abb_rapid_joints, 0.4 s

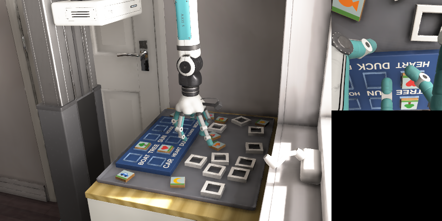R joints 11 69 108 -4 3 141, 453 -74 77, -1 0 -100, -84 -54 1, 57, tips 0 -36 147, 108 -35 134, 21 30 147, -22 30 147, -110 -36 131. Torso joints 936. Camera 790 -1118 612, -35 86 -37, 93 36 -6
MoveAbsJ [10.7,69.3,108.1,-4.0,3.0,140.9], vmax, fine, tool0;
g_MoveTo 57.1;
Set_thumb [0.0,-36.2,146.9];
Set_index [107.8,-34.6,133.8];
Set_middle [21.4,29.9,146.9];
Set_ring [-21.5,29.9,147.1];
Set_little [-110.4,-35.9,131.5];
Set_torso [935.5];

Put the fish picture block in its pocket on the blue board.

MoveAbsJ [3.8,73.6,95.5,1.4,10.9,114.2], vmax, fine, tool0;
g_MoveTo 57.3;
Set_thumb [0.0,-35.9,146.8];
Set_index [111.9,-35.9,129.8];
Set_middle [21.8,30.3,146.9];
Set_ring [-21.1,29.7,147.0];
Set_little [-112.5,-36.7,129.4];
